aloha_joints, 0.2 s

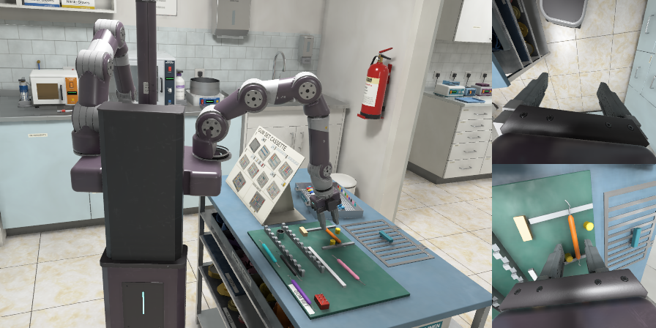R joints 96 51 14 106 -37 -10 105, 38 -614 71, 7 -30 -95, 28 -91 31, 40. L joints -7 15 31 108 0 26 7, 386 148 199, 0 0 -100, 0 100 0, 94. Torso joints 837. Base. Camera -1230 -185 776, 93 -9 -36, -7 -100 7
[-0.121, 0.256, 0.536, 1.893, 0.001, 0.457, 0.120, 1.00, 1.677, 0.886, 0.249, 1.846, -0.648, -0.171, 1.827, 0.43, 0.837, 0.000, 0.000, 0.000]

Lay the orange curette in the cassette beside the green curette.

[-0.121, 0.245, 0.512, 1.907, 0.001, 0.479, 0.120, 1.00, 1.673, 0.873, 0.263, 1.835, -0.613, -0.164, 1.805, 0.19, 0.828, 0.000, 0.000, 0.000]
